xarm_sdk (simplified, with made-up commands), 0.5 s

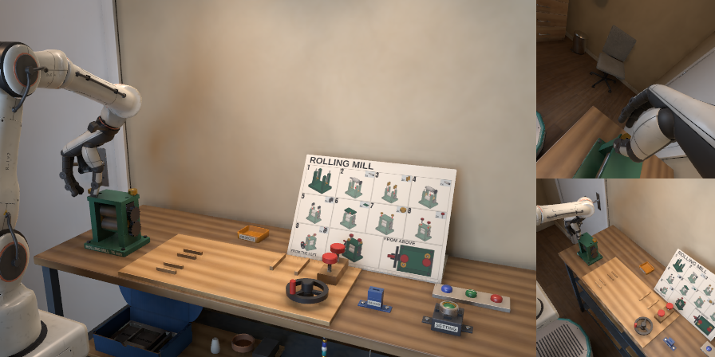R 522 221 180, -1 0 -100, -13 99 0, 35, tips 21 35 177, 34 92 178, 9 92 177, -14 58 89, -30 55 80. Base. Camera -478 -842 609, 87 42 -28, 43 -90 0
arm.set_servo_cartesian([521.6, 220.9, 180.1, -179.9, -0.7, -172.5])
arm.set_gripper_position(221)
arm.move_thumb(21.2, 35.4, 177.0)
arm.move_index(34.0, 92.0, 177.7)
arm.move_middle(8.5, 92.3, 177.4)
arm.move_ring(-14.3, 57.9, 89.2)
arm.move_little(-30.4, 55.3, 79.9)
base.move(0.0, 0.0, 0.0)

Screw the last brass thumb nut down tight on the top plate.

arm.set_servo_cartesian([543.7, 247.0, 180.0, -179.7, -0.1, -168.7])
arm.set_gripper_position(174)
arm.move_thumb(20.4, 44.0, 176.3)
arm.move_index(34.0, 91.3, 177.7)
arm.move_middle(8.5, 92.2, 177.4)
arm.move_ring(-14.3, 58.1, 92.1)
arm.move_little(-30.4, 55.7, 84.3)
base.move(-0.3, 0.0, 0.0)
